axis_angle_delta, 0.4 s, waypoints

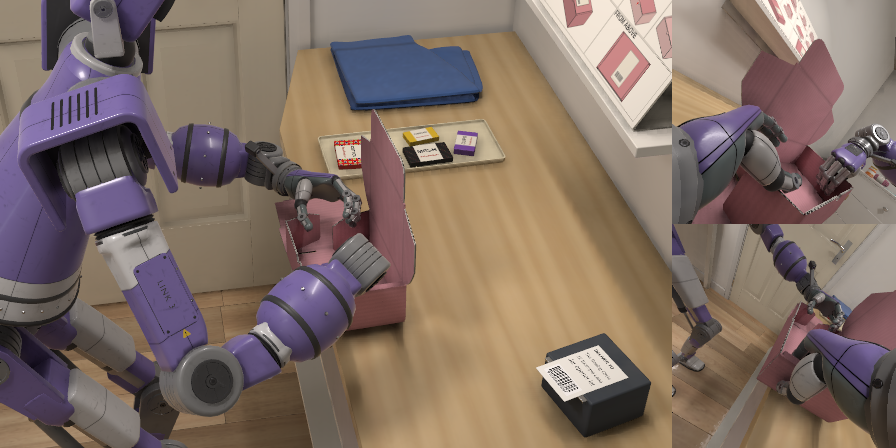R 388 -116 795, 0 0 -100, -4 100 0, 3, tips 14 40 122, 16 58 124, 3 58 124, -12 59 121. L 415 90 835, -5 -98 -18, -95 10 -29, 55, tips 18 -14 124, 21 -83 125, 4 -84 125, -10 -86 121. Base. Camera 143 -1427 2023, 15 78 -61, 98 -18 0

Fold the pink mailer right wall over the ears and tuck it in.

right position: 0.1 -0.1 -1.4; rotation: -0.13 -0.22 -0.97 0.3; gripper: 0.0; thumb: 0.3 1.7 -0.7; index: 0.3 -1.3 -0.5; middle: 0.1 -0.7 -0.3; ring: 0.0 -0.2 -0.1
left position: -0.1 -0.1 -0.6; rotation: -0.48 0.87 0.05 0.9; gripper: 5.8; thumb: -0.3 0.3 0.0; index: 0.0 0.0 0.0; middle: 0.0 0.1 0.0; ring: -0.3 0.1 0.1
base: 0.0 0.0 0.0
